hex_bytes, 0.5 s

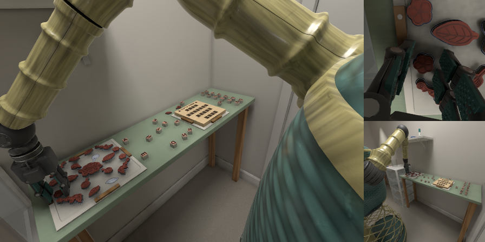R -425 417 339, -2 100 3, 89 0 45, 37. Base. Camera 453, -4 51 86, 100 8 0

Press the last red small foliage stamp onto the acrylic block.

8B79756777F18019ADB90800800800
